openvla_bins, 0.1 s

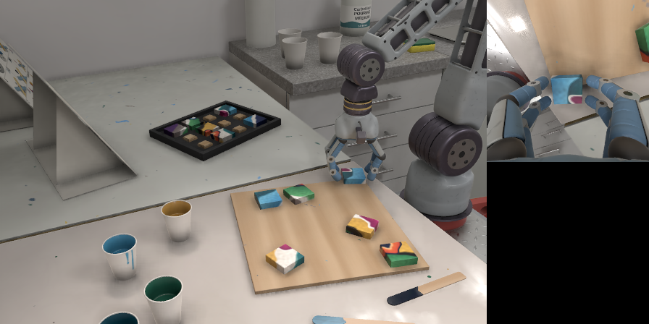R 253 21 1135, 4 88 47, -100 1 7, 57, tips 18 -37 146, 18 36 146, -18 37 146, -18 -37 146. Camera 1484, -5 -88 -47

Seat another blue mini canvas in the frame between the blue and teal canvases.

128 128 128 128 128 128 108 128 131 128 128 125 128 128 125 128 128 131 128
